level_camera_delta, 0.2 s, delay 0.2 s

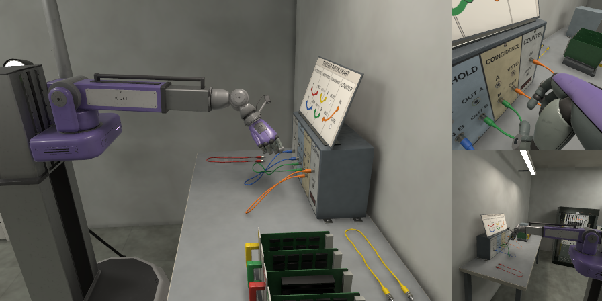R 167 443 1070, 45 87 20, 27 8 -96, 6, tips 17 29 105, 18 66 105, 7 34 81, -8 29 71, -18 31 64. Base. Camera 589, -2 37 93, 100 5 0

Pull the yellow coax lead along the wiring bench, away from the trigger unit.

R439459464492446499499t500501500i500500500m499501504r499502505l500501503 B500500500
